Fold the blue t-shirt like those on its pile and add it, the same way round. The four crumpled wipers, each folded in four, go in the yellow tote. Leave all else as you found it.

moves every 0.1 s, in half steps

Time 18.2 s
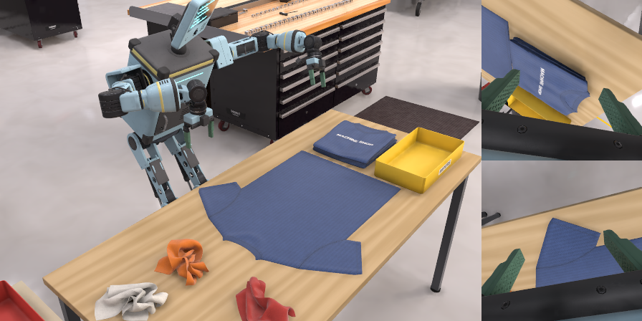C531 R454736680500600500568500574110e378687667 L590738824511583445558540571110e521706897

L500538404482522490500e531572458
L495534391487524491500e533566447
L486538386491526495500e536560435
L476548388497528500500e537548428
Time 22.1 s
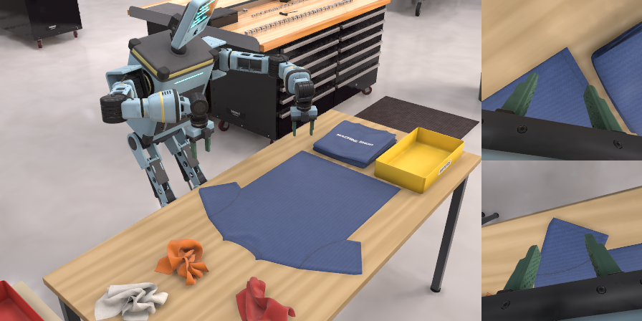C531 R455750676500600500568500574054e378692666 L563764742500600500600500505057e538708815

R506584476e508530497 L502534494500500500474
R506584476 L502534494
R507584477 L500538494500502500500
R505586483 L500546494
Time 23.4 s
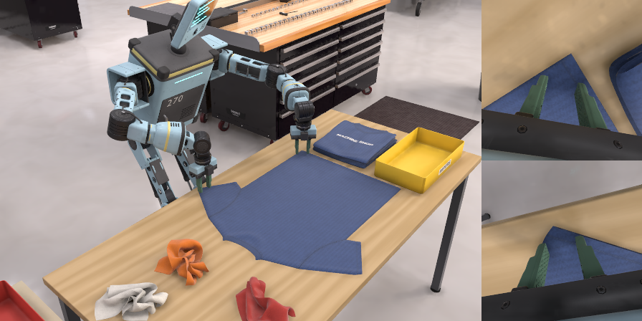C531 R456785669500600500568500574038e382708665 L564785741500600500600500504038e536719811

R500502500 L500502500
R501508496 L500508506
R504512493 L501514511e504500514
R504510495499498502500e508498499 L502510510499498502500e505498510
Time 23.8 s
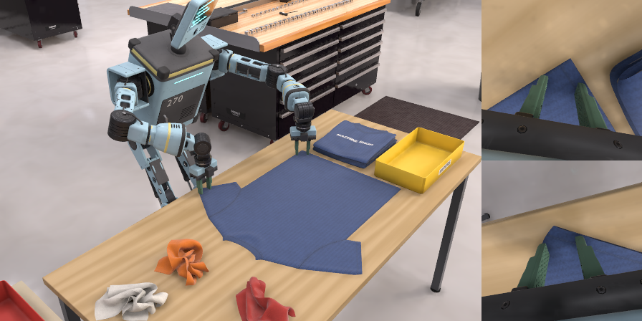C531 R457787668500600500568500574038e383709666 L563787742500600500600500504038e536720812

Re507496501
R500502500500500500500 L502500501500500500500
hold
hold
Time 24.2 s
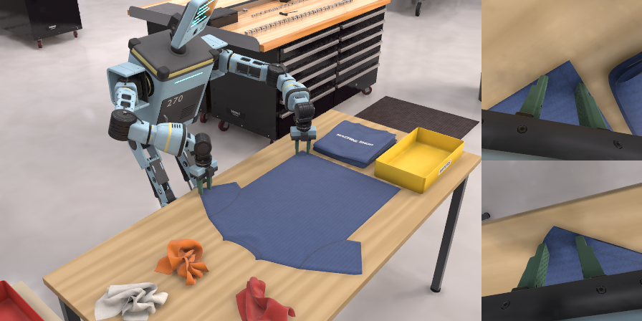C531 R457787668500600500567500574038e383709666 L564787743500600500600500505038e536719813

hold
R500504500 L500502497
R498508499 L500504497
L501504498
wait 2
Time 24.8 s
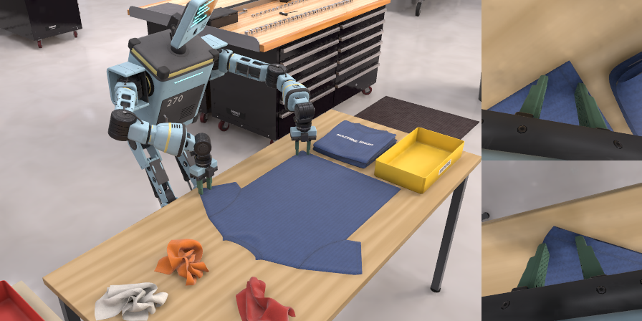C531 R457787668500600500567500574038e383709666 L564787742500600500600500505038e536719812

R500508500500500500497 L500502500500500500497
hold
R498508499499500502497 L501502498500500500497
hold
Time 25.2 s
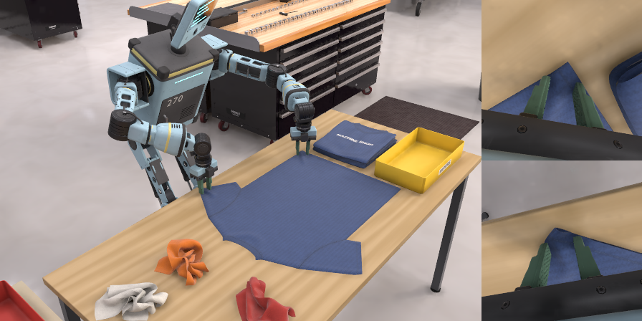C531 R457787668500600500567500574033e383709666 L564787742500600500600500505033e536719812

R498508499500500500497 L500502500500500500497
hold
R497508497499502502497 L500502500500500500497
hold
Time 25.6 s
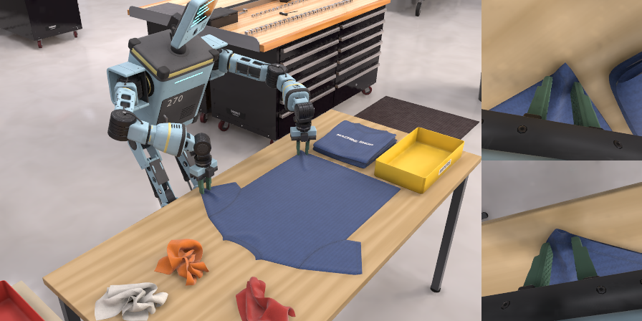C531 R457787668501600500568499574028e383709666 L564787742500600500600500505027e536719812

R497508500499500502497 L501502498500500500497
hold
R497508497502500501497 L500502500500500500497
L500502500
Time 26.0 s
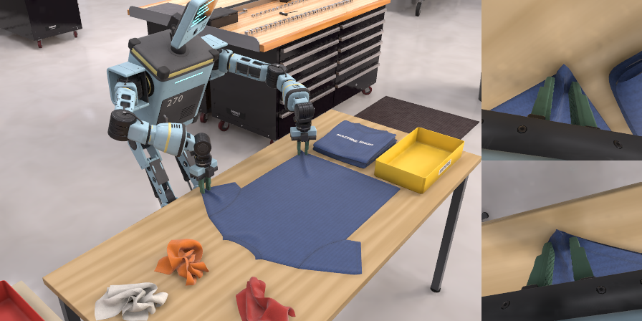C531 R457787668501600500568499574022e383709666 L564787742501600500600499505021e536719812

R497508497499500502497 L500502500502500501497
hold
R497508500499500502497 L500502497500500500497
hold
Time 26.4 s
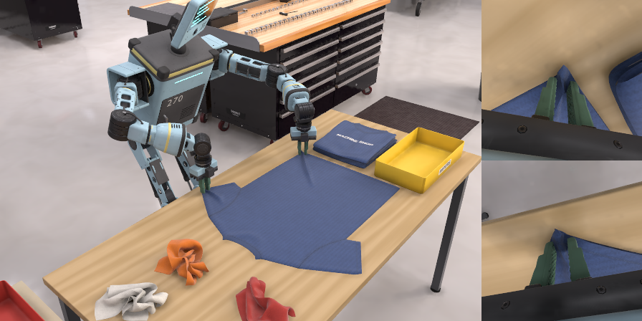C531 R457787668501600500568500574017e383709666 L564787742500600500600500505016e536719812

R497508500500500503497 L500502500500500500497
hold
R498508499500500500497 L500502500500500500497
hold
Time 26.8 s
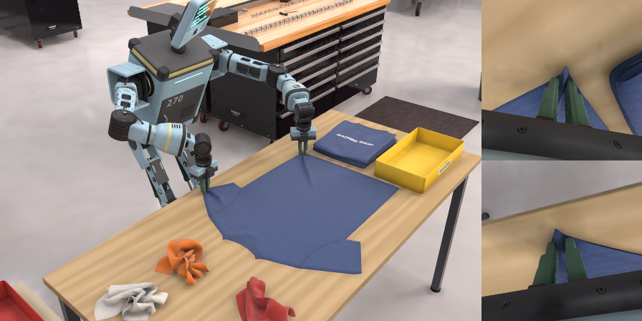C531 R457787668501600500568499574013e383709666 L564787742501600500600500505011e536719812

R497508497499500502497 L501502498500500500497
hold
R497508497499500502497 L501502498500500500497
hold
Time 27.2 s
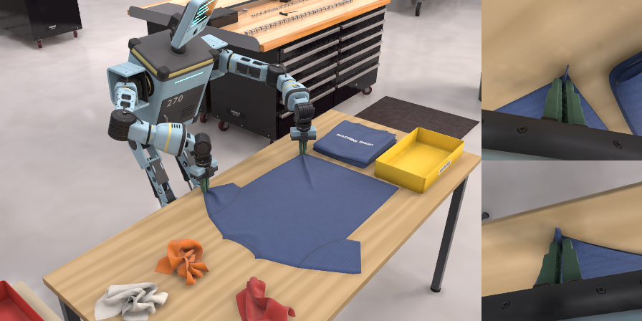C531 R457787668501600500568500574005e383709666 L564787742501600500600499505003e536719812

R497508500502500501497 L500502500
hold
hold
R497508497499500502500 L500502500502500501507
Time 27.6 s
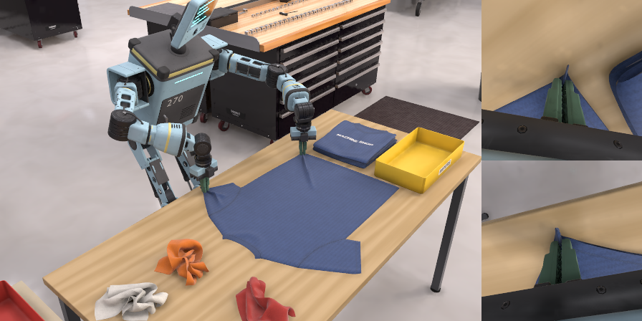C531 R457787668501600500568499574003e383709666 L564787742501600500600499505003e536719812

hold
R497508500499500502507
hold
hold
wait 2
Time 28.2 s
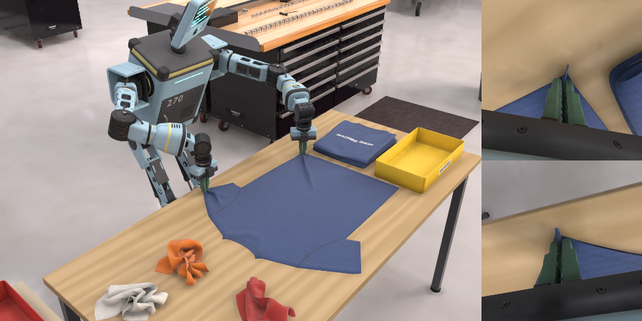C531 R457787668501600500568500574004e383709666 L564787742500600500600500504004e536719812

R494500500502500501490 L499494502500500500490
R489492504 L495486506
R482486511 L485480514
R476482521 L476482521
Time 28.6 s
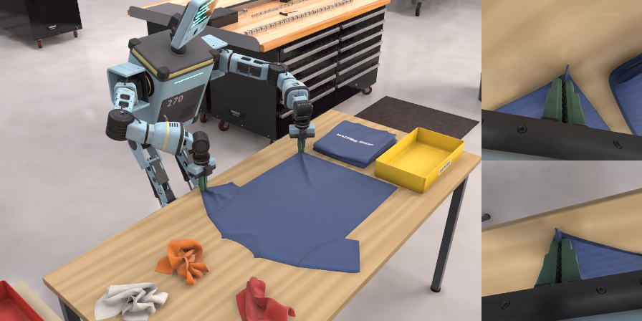C531 R454785670500600500568500574003e381708665 L562784744500600500600500504003e537718815

R469488526 L471488527
R466494529 L469494529
R466498529e474492499 L469498529
R468498528 L468500528499500502500
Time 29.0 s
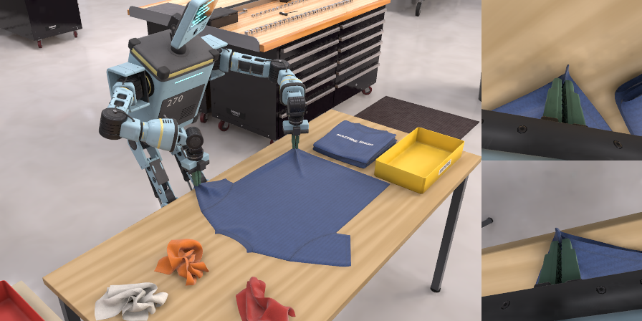C531 R447783676500600500568500574003e375707665 L555783750501600500600499504003e540718823

R468498528 L468500528
R466500529 L469500529
R466500529 L469500529e505494531
R466498529500498503500 L466500529
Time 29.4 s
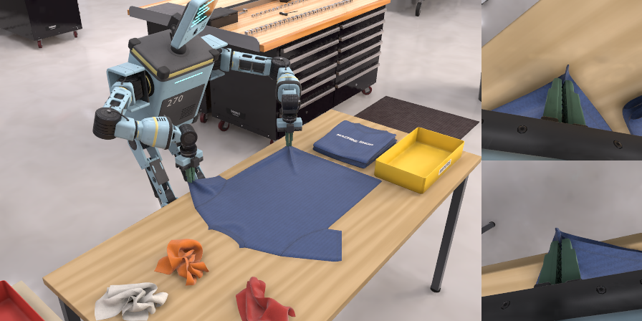C531 R440783683500600500568500574003e369706665 L548783757500600499600500505003e541717831

R468498528 L466498529
R468500528 L469500529
R468500528 L469500529
R468500528 L468500528
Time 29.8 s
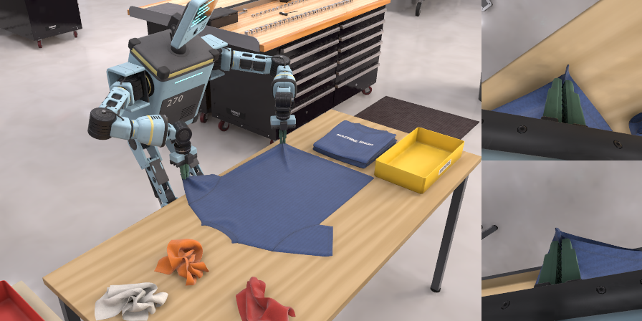C531 R434783689499600500567500574003e364707666 L541783763500600499600500505003e542717838

R473500522 L475500523
R481500515 L483502517
R491500508 L492502509
L497500503
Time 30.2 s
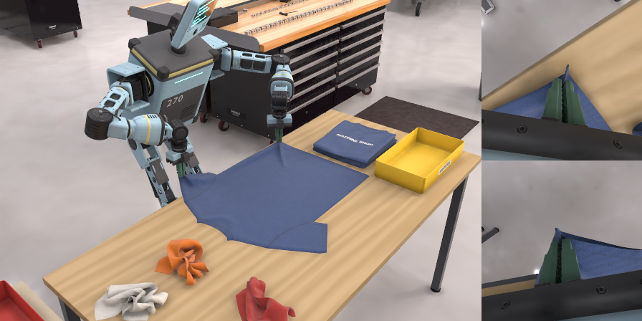C531 R430783692499600500567500574003e361707666 L538783766500600500600500505003e542717841

hold
R500500500
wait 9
R505488497 L501498498
R512476492e507484498 L505494497
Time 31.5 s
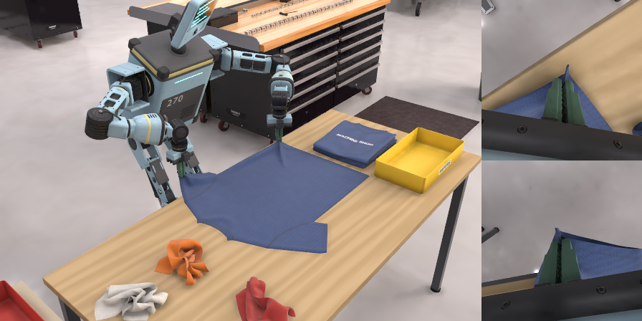C531 R431781691499600500567500574003e361707666 L538782766500600500600500504003e542717841

R520462486e514478499 L508488494502500501500
R526454483502500501500e517476499 L509486492503500503500
R531450480 L514484491
R533452478502502501500 L514486491502500501500
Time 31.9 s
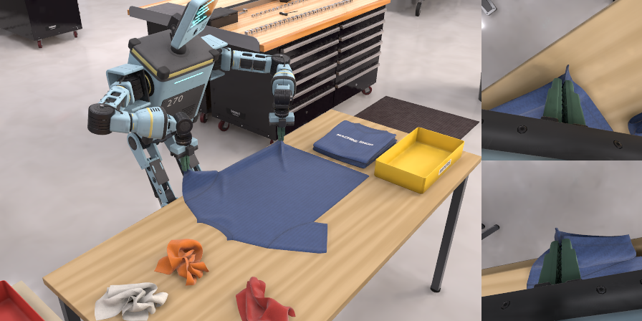C531 R437771687499600501567500574003e364702666 L541779764499600501600501504003e542716839

R532452475502502501500 L514484491502500501500
R534452474502500501500 L512484489503500503500
R532456472503500503500 L513486488503500503500
R535458469502500504500 L515486486503498503500e500486482
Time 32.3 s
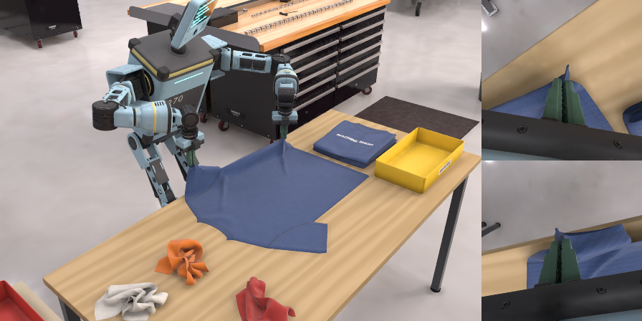C531 R444761682497600503568500573003e369698665 L543776761497600503600503505003e542715836

R536460468502500504500 L513486488505498504500
R538462466502500504500 L516484488505500504500
R538466466505500504500 L516488488505500504500
R539466468505500504500 L516486485503500503500
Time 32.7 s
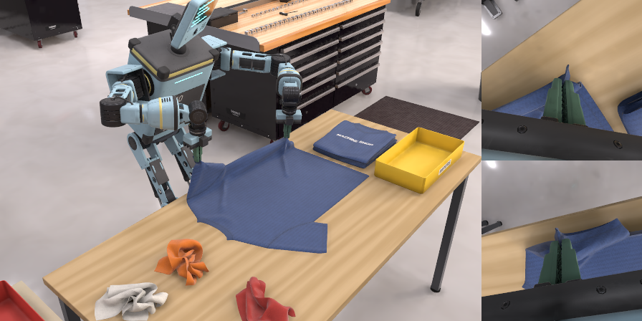C531 R452753674494600506568500573003e377695666 L547773759494600506600506505003e542713831

R539466465503500505500 L516486485505500504500
R539466465502500504500e546478508 L516486485503500505500
R540468463503500503500 L518488486503500505500
R540470463503500503500 L518488486505500504500
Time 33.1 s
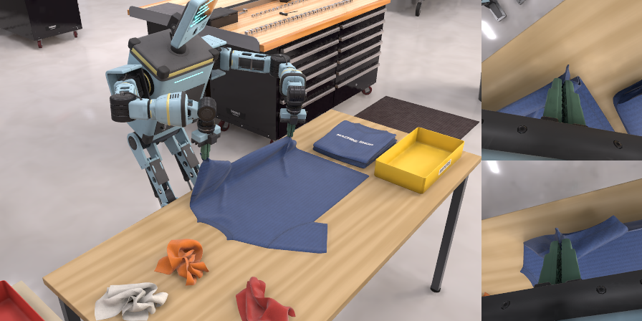C531 R460746667491599509568499574003e387691667 L550770755490599509599509505003e541712826

R540472463503500505500 L518490486505500504500
R540472466503500505500 L516490485503500503500
R534478474 L513492488503500503500
R524486479502500501500 L509494492503500503500
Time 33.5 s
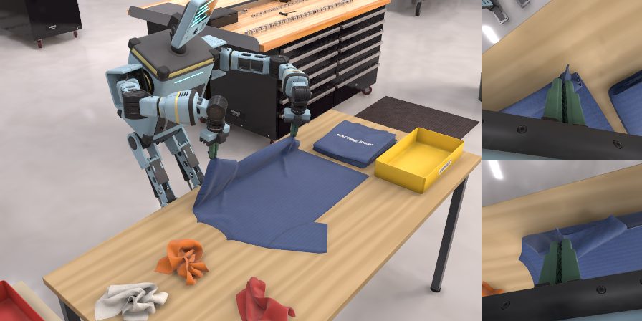C531 R468741660488599511568500574003e398690670 L554768753488599511599512506003e540711820

R512492486 L504496495
hold
hold
hold
